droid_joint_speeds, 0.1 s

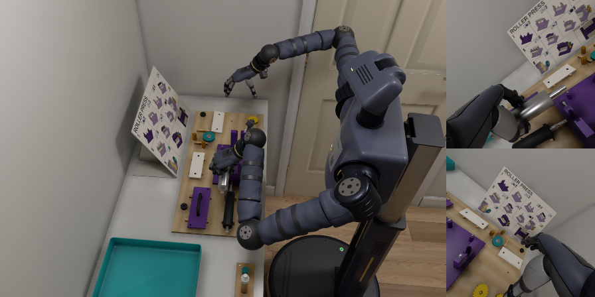R joints 122 84 -123 118 74 -55 32, 493 -375 1043, 0 0 -100, 99 11 0, 96, tips 15 -12 123, 21 106 124, 4 106 125, -13 107 122, -28 104 102. L joints 56 14 -64 114 23 -112 76, 487 5 987, 0 0 -100, -99 -12 0, 28, tips 15 -24 124, 24 -67 125, 6 -67 125, -10 -40 58, -21 -41 52. Torso joints 731. Base. Camera 293 947 2147, 14 -67 -73, -98 -20 0

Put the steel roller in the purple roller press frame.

[0.01, 0.01, 0.00, 0.01, 0.00, -0.01, 0.00, 0.00, 0.000, 0.000, 0.000, 0.000, 0.000, 0.000, 0.000, 0.000, 0.000, 0.000, 0.000, 0.000, 0.000, 0.000, 0.000, 0.79, -0.44, -0.57, -0.99, 0.54, 0.59, 0.39, 0.86, 0.000, 0.000, 0.000, 0.000, 0.000, 0.000, 0.000, 0.000, 0.000, 0.000, 0.000, 0.000, 0.000, 0.000, 0.000, -0.001, 0.000, 0.000, 0.00]
